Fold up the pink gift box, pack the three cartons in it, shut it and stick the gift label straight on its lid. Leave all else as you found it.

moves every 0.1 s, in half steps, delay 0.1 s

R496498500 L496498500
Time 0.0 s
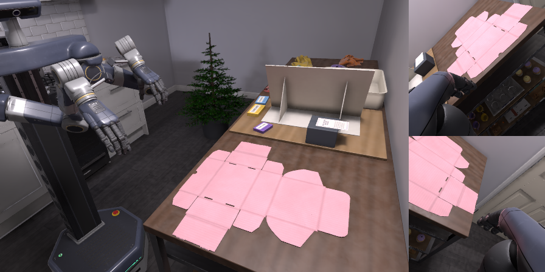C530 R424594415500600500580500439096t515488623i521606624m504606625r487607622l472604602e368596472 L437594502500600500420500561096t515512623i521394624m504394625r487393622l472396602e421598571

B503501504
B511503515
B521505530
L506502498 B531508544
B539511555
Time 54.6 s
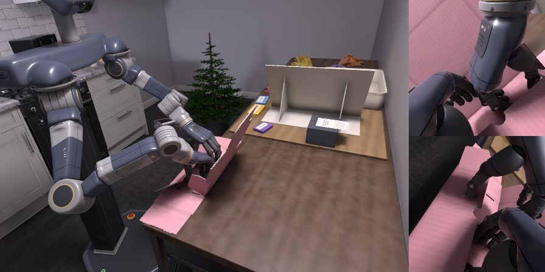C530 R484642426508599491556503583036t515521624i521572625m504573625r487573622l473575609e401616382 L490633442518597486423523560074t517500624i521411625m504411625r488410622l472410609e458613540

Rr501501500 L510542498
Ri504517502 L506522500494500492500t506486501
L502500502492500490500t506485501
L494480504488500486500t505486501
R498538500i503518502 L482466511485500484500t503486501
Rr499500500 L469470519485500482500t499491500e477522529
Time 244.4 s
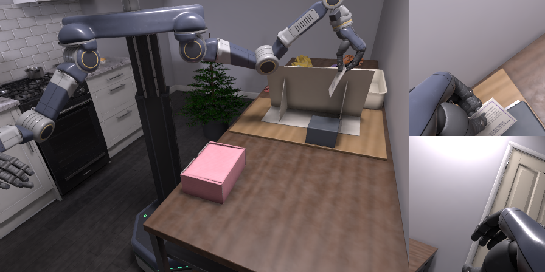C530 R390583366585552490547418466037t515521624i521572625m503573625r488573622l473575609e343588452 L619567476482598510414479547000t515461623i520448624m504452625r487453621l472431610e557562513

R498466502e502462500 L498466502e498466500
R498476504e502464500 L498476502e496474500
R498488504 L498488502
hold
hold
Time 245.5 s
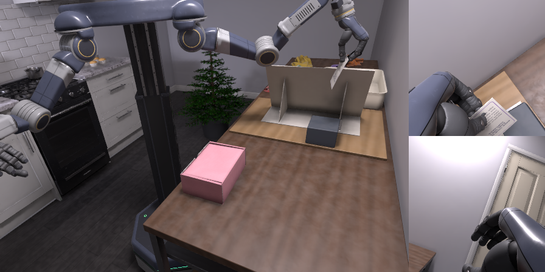C530 R390577367585552490547418467037t515521624i521572625m503573625r488573622l473575609e343582452 L618561474482598510416479549000t515461623i520448624m504452625r487453621l472431610e557556512

L478504447502524504500
L470506429502532504500
L461510413502540506500
L449512402502548508500i500504499l500501500
L439512392504554506500
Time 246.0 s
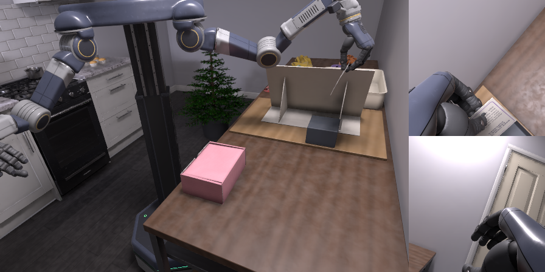C530 R390577366585552490547418467037t515521624i521572625m503573625r488573622l473575609e343582452 L609564453481596519438474574000t515461623i520448624m504452625r487453621l472432610e557555501

L426514386506560506500
L414516381506566508500i500506498m500507497l500501500
L402516379508572508500
L390518381510576506500
L378520386510578504500t499486495i500506498l500502500
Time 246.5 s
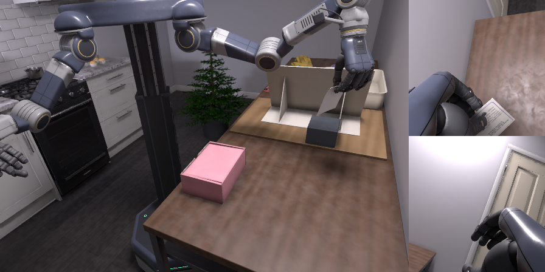C530 R390577366585552490547418466037t515521624i521572625m503573625r488573622l473575609e343582452 L586569420493593536497464593000t515461623i521448625m503453625r487453621l472433610e552552478

L369520392512580502500
L359520400512582500500e447484412
L349520411512582500500l501502499e439484416
L343520421512584498500e427486414
L338522431510586494500e421490420
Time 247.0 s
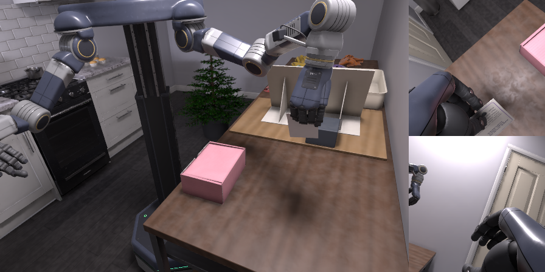C530 R390577366585552490547418466037t515521624i521572625m503573625r488573622l473575609e343582452 L547575393526588540563453562000t515461624i521448625m503453625r487453621l472435609e537548454

L334524443510588492500e416494433
L333522457510592490500e410494437
L329520467508596490500e406496447
L323522480504598488500e404502453
L320522494502600488500e405510465
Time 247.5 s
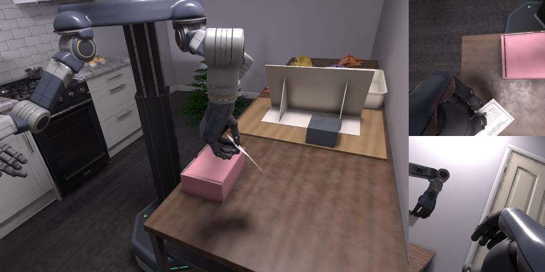C530 R389577366585552490547418466037t515521624i521572625m503573625r488573622l473575609e343582452 L501581379559580506580442487000t515461624i521448625m503453625r487453621l472436609e513548438

L316524508500602486500e407510473
L317526522498602486500e409512481
L325526538494598488500e420516489
L345524545492588490500e434516496
L371520548494574494500e444514500
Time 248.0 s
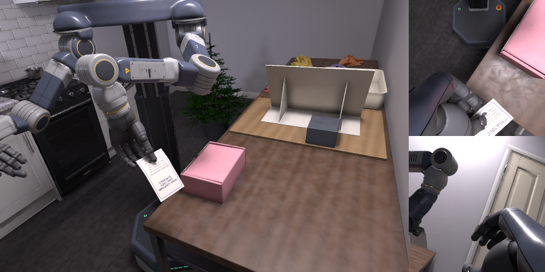C530 R389577366585552490547418467037t515521624i521572625m503573625r488573622l473575609e343582452 L452588383548571449530432433000t515461624i521448625m503453625r487453621l472436609e490552434

L396518549494562496500e456512501
L415516545494552496500
L433514540496542498500
L449508532496532500500
L467506523496522500500
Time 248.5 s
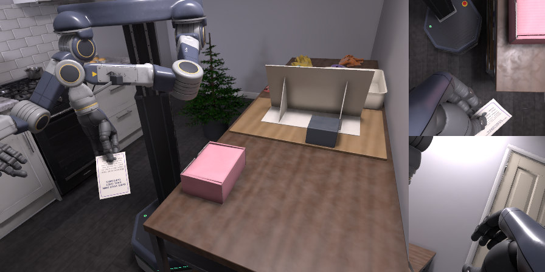C530 R389577366585552490547418467037t515521624i521572625m503573625r488573622l473575609e343582452 L427592393521567429495428431000t515461624i521448625m503453625r487453621l472436609e481555435

L484502515498512500500
hold
hold
hold
hold
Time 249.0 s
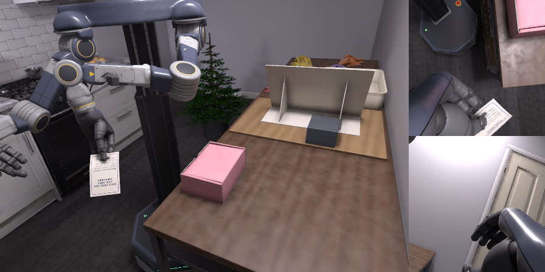C530 R389577366585552490547418466037t515521624i521572625m503573625r488573622l473575609e343582452 L425593395517566427491427432000t515461624i521448625m503453625r487453621l472436609e480556435

hold
L506500502
hold
hold
Lt498487495m502507496
L502498504
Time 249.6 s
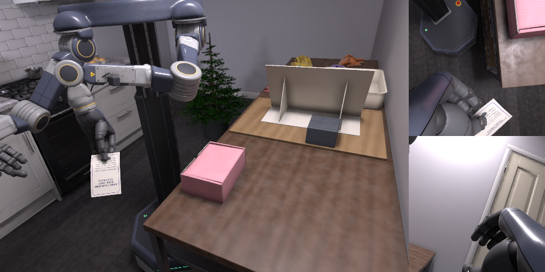C530 R389577366585552490547418467037t515521624i521572625m503573625r488573622l473575609e343582452 L426593395517566427491427432000t515461624i521448625m504452625r487453621l472436609e481556435

hold
B500498505
B500495514
B499492525
B499489534
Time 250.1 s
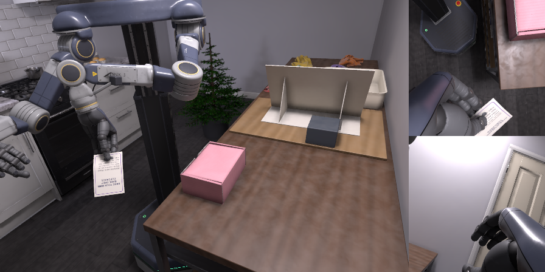C530 R394577365585552494548418468037t515521624i521572625m503573625r488573622l473575609e344582449 L429593395520566428494427431000t515461624i521448625m505452625r487453621l472436609e482556437

B499486543
B499484552
B499481559
B499479565
B499478570
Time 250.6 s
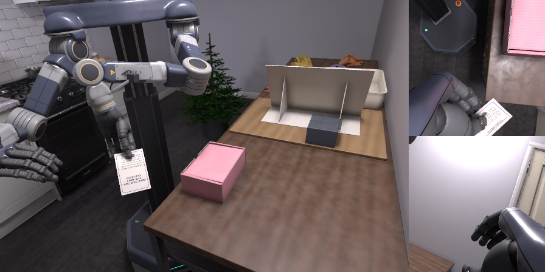C530 R417577360585552511553418479037t515521624i521572625m503573625r488573622l473575609e351582432 L446593396535566434508427432000t515461624i521448625m505452625r487453621l472436609e489556448

B499476574
B499475577
B499475579
B500475579
B500475577
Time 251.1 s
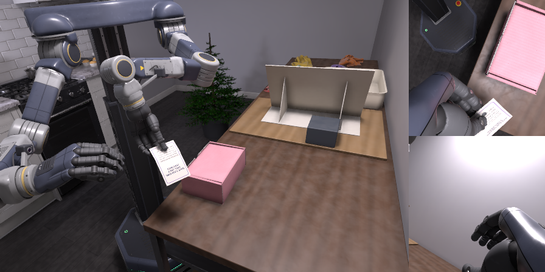C530 R452577361577552536557418496037t515521624i521572625m503573625r488573622l473575609e368582410 L468593404553566447528427437000t515461624i521448625m505452625r487453621l472436609e495556467

B499476574
B499478571
B499479566
B499481559
B499483552
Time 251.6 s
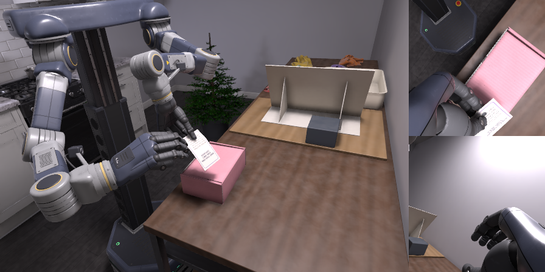C530 R482577371565552555556418511037t515521624i521572625m503573625r488573622l473575609e387582396 L486593417565566462543427447000t515461624i521448625m505452625r487453621l472436609e495556484

B499486544
B499489535
B500492525
B500495515
hold
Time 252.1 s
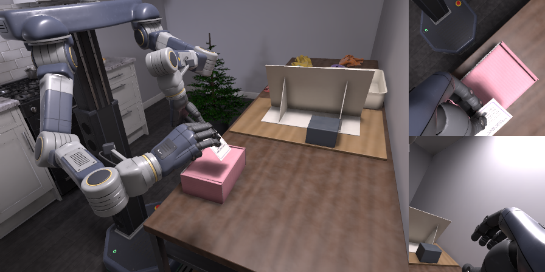C530 R494577378558552562555418518037t515521624i521572625m503573625r488573622l473575609e397582392 L493593424569566471550427452000t515461624i521448625m505452625r487453621l472436609e494556492

Lt499486495
hold
hold
hold
R498500504498500502500i500499500r500499500l499499500 L498502504
R500512514492498512500t500504500i500495500m501496500r500495500l499495500 L498516508502498500500
